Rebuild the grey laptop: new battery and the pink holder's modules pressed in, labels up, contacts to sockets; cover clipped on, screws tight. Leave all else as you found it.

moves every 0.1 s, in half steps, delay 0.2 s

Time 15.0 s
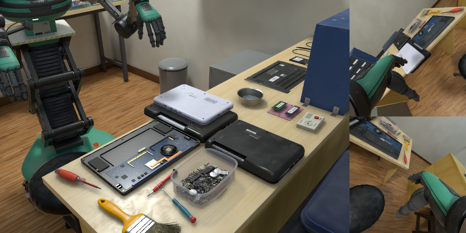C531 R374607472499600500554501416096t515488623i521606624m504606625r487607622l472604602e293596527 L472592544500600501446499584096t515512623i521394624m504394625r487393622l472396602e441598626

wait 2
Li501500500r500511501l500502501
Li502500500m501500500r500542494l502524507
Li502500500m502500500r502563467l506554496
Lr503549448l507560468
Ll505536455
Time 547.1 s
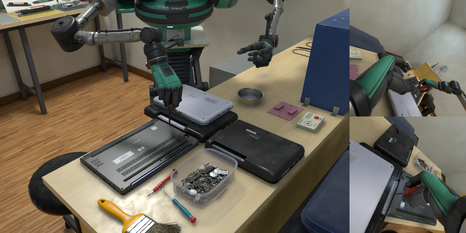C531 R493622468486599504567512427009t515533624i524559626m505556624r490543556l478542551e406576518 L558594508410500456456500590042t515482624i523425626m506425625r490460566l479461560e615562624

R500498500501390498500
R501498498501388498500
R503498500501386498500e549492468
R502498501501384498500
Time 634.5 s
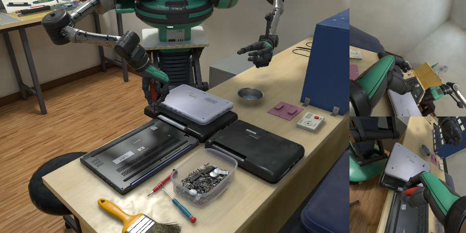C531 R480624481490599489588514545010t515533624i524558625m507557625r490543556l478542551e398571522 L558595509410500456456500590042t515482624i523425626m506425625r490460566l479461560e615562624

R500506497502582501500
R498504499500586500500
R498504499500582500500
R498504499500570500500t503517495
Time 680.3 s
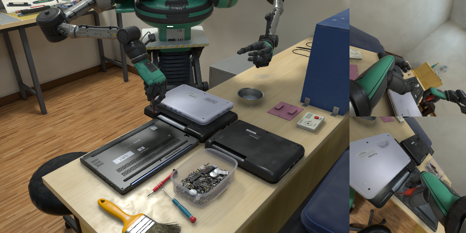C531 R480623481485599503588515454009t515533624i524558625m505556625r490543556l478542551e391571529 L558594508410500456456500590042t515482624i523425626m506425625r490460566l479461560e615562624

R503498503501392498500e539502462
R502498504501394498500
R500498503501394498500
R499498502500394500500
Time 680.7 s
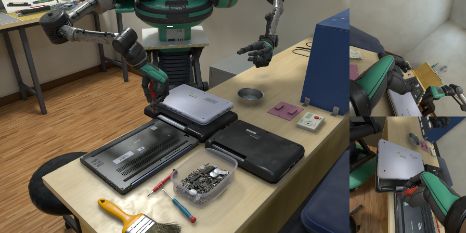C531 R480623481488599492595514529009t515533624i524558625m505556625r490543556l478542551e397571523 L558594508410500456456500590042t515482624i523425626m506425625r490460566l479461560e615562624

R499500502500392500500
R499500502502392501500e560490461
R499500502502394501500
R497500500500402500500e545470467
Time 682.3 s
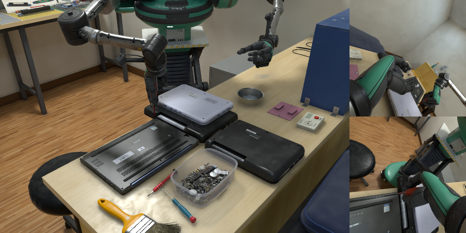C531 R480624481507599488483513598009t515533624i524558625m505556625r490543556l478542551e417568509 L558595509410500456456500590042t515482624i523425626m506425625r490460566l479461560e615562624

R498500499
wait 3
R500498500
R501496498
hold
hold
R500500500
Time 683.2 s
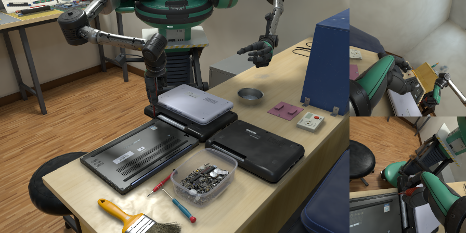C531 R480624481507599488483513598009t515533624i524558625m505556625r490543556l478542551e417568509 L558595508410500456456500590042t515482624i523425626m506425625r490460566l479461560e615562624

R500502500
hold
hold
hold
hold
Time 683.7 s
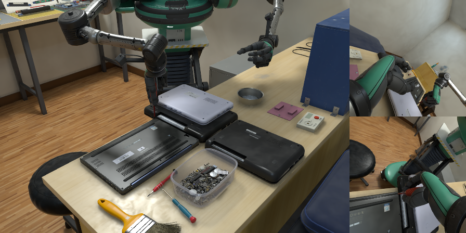C531 R480624481507599488483513598009t515533624i524558625m505556625r490543556l478542551e417568509 L558595508410500456456500590042t515482624i523425626m506425625r490460566l479461560e615562624

R499500502
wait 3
R500500500500506500500
R500502500500520500500
R502504501500536500500
R503504500500550500500
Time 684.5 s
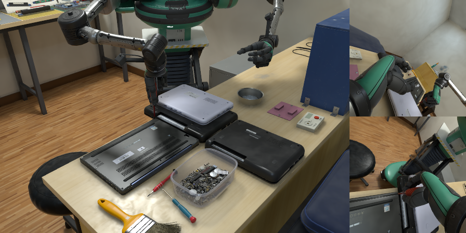C531 R480624481506599488485513598009t515533624i524558625m505556625r490543556l478542551e417568509 L558595508410500456456500590042t515482624i523425626m506425625r490460566l479461560e615562624

R503504500500564500500
R503504500498580499500
R502506501498588499500
R502504501500586500500
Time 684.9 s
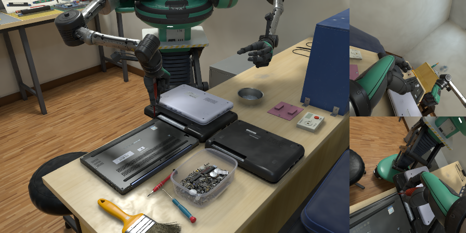C531 R480624481501599486519513597009t515533624i524558625m505556625r490543556l478542551e413569511 L558595509410500456456500590042t515482624i523425626m506425625r490460566l479461560e615562624

R500504500500576500500
R500504500500564500500
R500504500501544498500
R500504500501520498500
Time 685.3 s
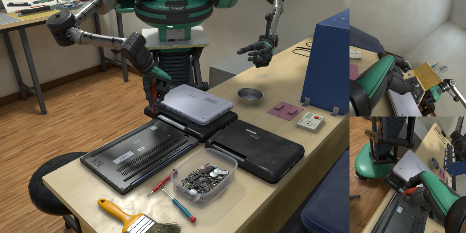C531 R480624481493599487570514570009t515533624i524558625m505556625r490543556l478542551e404571517 L558595509410500456456500590042t515482624i523425626m506425625r490460566l479461560e615562624

hold
hold
R499504502500502500500
R499504502500514500500
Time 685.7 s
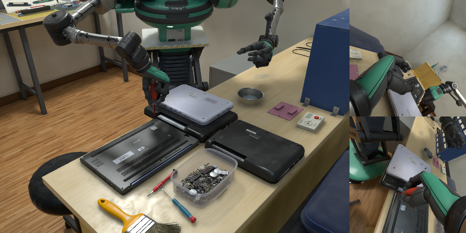C531 R480624481491599489583514555009t515533624i524558625m505556625r490543556l478542551e401571520 L558594509410500456456500590042t515482624i523425626m506425625r490460566l479461560e615562624

R500504500500530500500
R500506500500546500500
R498504499500558500500
R498504499500572500500
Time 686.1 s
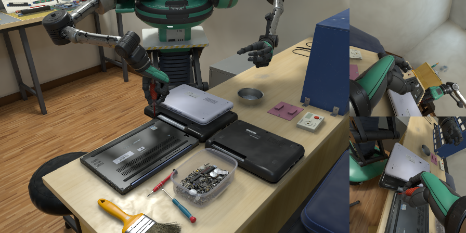C531 R480624481490599489586514549009t515533624i524558625m505556625r490543556l478542551e399571521 L558595509410500456456500590042t515482624i523425626m506425625r490460566l479461560e615562624

R500506497501582498500
R498506499501586498500
R498504499500582500500
R498504499500570500500
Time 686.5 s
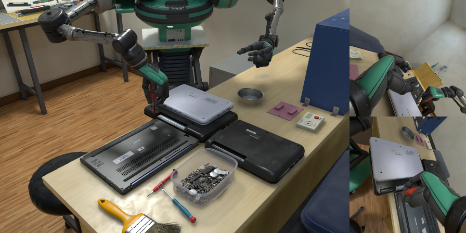C531 R480624480486599496599514498009t515533624i524558625m505556625r490543556l478542551e394570526 L558594509410500456456500590042t515482624i523425626m506425625r490460566l479461560e615562624

R498504499500554500500
R500504500500532500500
hold
hold
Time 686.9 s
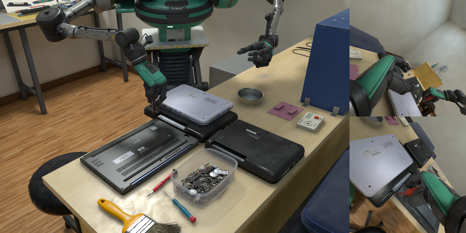C531 R480624480486599503586514450009t515533624i524558625m505556625r490543556l478542551e391571529 L558595509410500456456500590042t515482624i523425626m506425625r490460566l479461560e615562624

hold
R500504500500508500500
R500504500500522500500
R499504502502538501500
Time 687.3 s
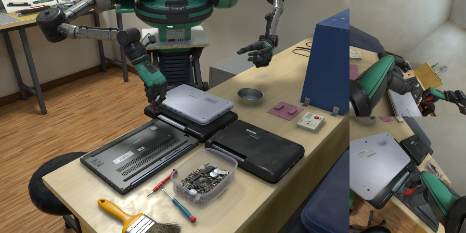C531 R480624480486599504583514446009t515533624i524558625m505556625r490543556l478542551e391571529 L558594509410500456456500590042t515482624i523425626m506425625r490460566l479461560e615562624

R497506500502552501500
R497506500500564500500t503517494m501496498
R497504500500576500500
R499504502500582500500
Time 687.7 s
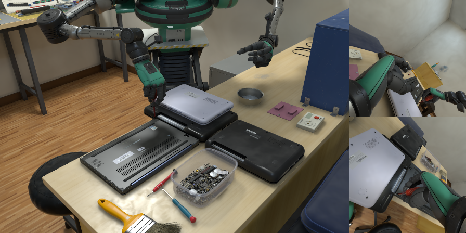C531 R480624480487599507567514427009t515533624i524558625m505556625r490543556l478542551e392572529 L558594509410500456456500590042t515482624i523425626m506425625r490460566l479461560e615562624

R499504502502586501500
R499504502502578501500
R500504503500566500500
R500504503500544500500
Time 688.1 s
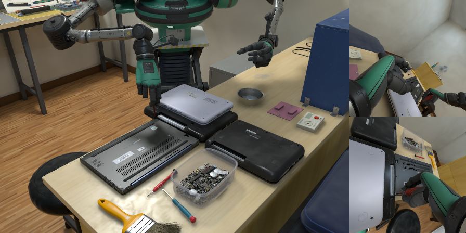C531 R479624480494599513516514402010t516533624i524558625m506556625r490543556l478542551e397578527 L558594509410500456456500590042t515482624i523425626m506425625r490460566l479461560e615562624

R500504503502520501500
R500504500502506501500
hold
hold
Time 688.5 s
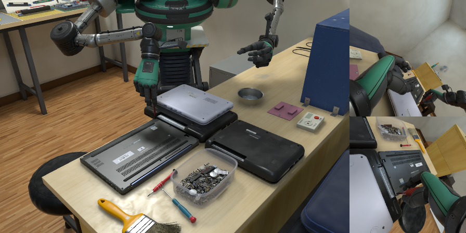C531 R479624481498599514483514402010t516533624i524558625m506556625r490543556l478542551e403582524 L558594509410500456456500590042t515482624i523425626m506425625r490460566l479461560e615562624

R500496503
R500488503500492500500
R503488500500456500500
R504494498500418500500
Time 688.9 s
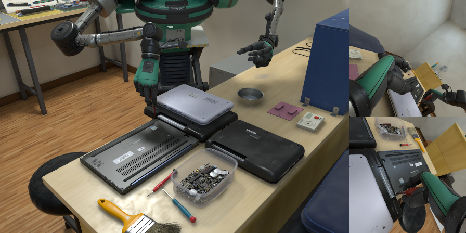C531 R479624481498599515482514403010t516533624i524558625m506557625r490543556l478542551e403582524 L558595509410500456456500590042t515482624i523425626m506425625r490460566l479461560e615562624

R503498500500398500500e447458524
R503498503500394500500
R503498503500392500500
R503500503500392497500
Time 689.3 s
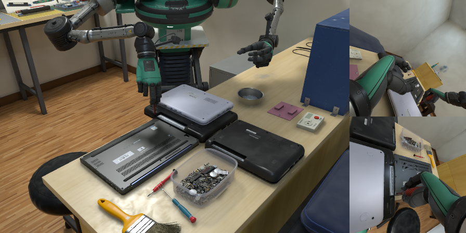C531 R480622481491599512530515406010t516533624i524558625m506557625r490543556l478542551e396577527 L558594509410500456456500590042t515482624i523425626m506425625r490460566l479461560e615562624

R502498501500394497500
R502498501500394497500
R502498501501392498500
R502498501500392500500
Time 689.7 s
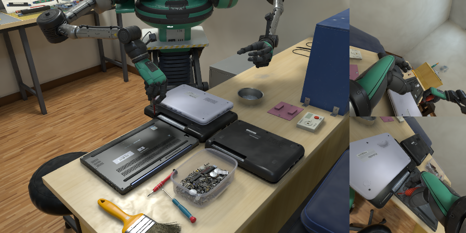C531 R480622481484599502587515454010t516533624i524558625m506557625r490543556l478542551e391571529 L558595509410500456456500590042t515482624i523425626m506425625r490460566l479461560e615562624

R503498503500392500500
R502498504501394498500e544502461
R499498504501394498500
R497498503500394500500
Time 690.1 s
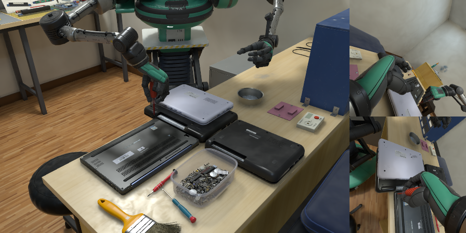C531 R480622481487599491595515529010t516533624i524558625m506557625r490543556l478542551e397572523 L558595508410500456456500590042t515482624i523425626m506425625r490460566l479461560e615562624

R497500503500392500500
R499502502502392501500e557492461
R499502502500394503500
R497500500499400502500e545470467
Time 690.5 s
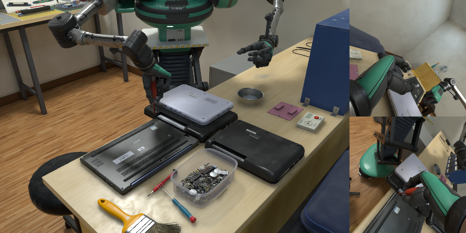C531 R480622481498599485548514587010t516533624i524558625m506557625r490543556l478542551e407572516 L558595508410500456456500590042t515482624i523425626m506425625r490460566l479461560e615562624

R497500500500436503500
R497498500500476503500
hold
hold
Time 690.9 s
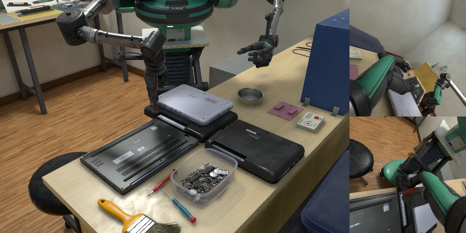C531 R480622481508599487485515598010t516533624i524558625m506556625r490543556l478542551e416568509 L558594508410500456456500590042t515482624i523425626m506425625r490460566l479461560e615562624

R500504500
R501508498
hold
hold
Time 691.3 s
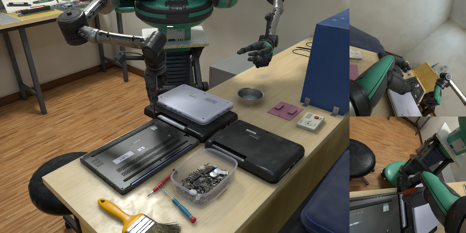C531 R480623481508599487483514598010t516533624i524558625m506557625r490543556l478542551e416568509 L558594508410500456456500590042t515482624i523425626m506425625r490460566l479461560e615562624

hold
R500500500500508500500
R500502500500520500500
R502504501500536500500
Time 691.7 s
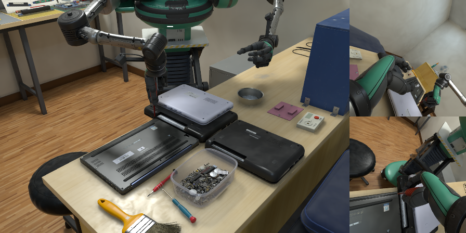C531 R480624481507599487483514598010t516533624i524558625m506557625r490543556l478542551e417568509 L558595508410500456456500590042t515482624i523425626m506425625r490460566l479461560e615562624

R502504501500548500500
R500504500500564500500
R500504500500580497500
R501504498500588497500
